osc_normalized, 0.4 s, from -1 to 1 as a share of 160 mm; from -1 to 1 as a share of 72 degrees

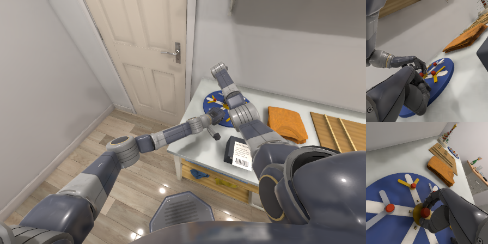R 590 -419 35, 0 0 -100, -55 -83 0, 28, tips 15 25 124, 24 68 126, 6 68 125, -10 42 57, -22 41 51. L 489 -323 19, 25 -48 -84, -39 74 -54, 0, tips 21 -44 80, 17 -51 125, 6 -43 74, -10 -40 66, -22 -38 60. Base. Head -12 53. Camera 105 -15 584, 59 -13 -80, -21 -98 0

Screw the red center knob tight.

[0.002, -0.003, 0.001, 0.000, 0.000, 0.386, 0.41, 0.000, 0.000, 0.000, 0.000, 0.000, 0.000, 0.000, 0.000, 0.000, 0.001, -0.015, 0.027, 0.002, -0.005, 0.028, 0.000, 0.000, 0.000, 0.000, 0.000, 0.000, 1.00, 0.000, 0.000, 0.000, 0.000, 0.000, 0.000, 0.000, 0.000, 0.000, 0.000, 0.000, 0.000, 0.000, 0.000, 0.000, 0.000, 0.000, 0.000, 0.000, 0.000]
